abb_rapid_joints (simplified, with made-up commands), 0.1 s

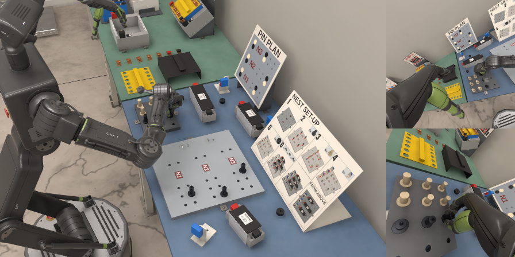R joints 56 32 -63 95 54 -62 12, 532 -69 24, 0 0 -100, 74 67 0, 9, tips 15 34 124, 24 58 125, 6 59 125, -10 40 65, -21 39 59. L joints 139 25 -84 106 104 -98 82, 360 36 434, 0 0 -100, -100 0 0, 96, tips 15 12 123, 21 -106 124, 4 -106 125, -13 -107 122, -28 -104 102. Torso joints 446. Base. Camera -74 -1247 1174, 38 62 -69, 85 -53 0
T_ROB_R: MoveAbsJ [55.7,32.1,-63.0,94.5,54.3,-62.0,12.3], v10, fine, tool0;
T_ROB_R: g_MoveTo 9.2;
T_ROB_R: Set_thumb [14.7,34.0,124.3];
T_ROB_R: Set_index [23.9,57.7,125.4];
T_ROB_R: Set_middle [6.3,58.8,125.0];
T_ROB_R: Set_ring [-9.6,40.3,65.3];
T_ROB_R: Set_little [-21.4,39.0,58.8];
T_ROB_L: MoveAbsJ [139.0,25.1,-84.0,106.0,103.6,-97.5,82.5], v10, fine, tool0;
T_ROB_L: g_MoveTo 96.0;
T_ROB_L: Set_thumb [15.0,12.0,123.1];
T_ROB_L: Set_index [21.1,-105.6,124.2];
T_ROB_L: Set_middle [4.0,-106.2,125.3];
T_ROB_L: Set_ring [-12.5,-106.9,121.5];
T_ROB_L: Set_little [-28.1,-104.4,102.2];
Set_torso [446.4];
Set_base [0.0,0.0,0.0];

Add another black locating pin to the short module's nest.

T_ROB_R: MoveAbsJ [56.9,32.5,-62.3,95.6,55.3,-63.6,12.7], v60, fine, tool0;
T_ROB_R: g_MoveTo 0.0;
T_ROB_R: Set_thumb [15.5,42.3,121.9];
T_ROB_R: Set_index [22.9,54.2,124.5];
T_ROB_R: Set_middle [6.3,56.4,124.1];
T_ROB_R: Set_ring [-9.6,40.3,62.5];
T_ROB_R: Set_little [-20.4,39.0,56.4];
